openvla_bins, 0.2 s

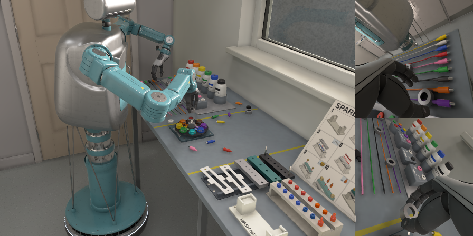R 66 -46 1566, -1 89 45, 43 -40 81, 29, tips 14 23 124, 25 66 126, 7 68 125. L -118 -255 2016, -2 89 45, 48 -39 79, 55, tips 15 -12 125, 24 -82 126, 6 -82 125. Base. Camera 725, 1 -89 -45

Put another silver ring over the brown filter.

141 138 103 128 120 124 36 128 128 128 128 128 128 128 128 128 128 128 128 128 128 128 146 128 128 128 128 128 128 128 128 128 128 128 128
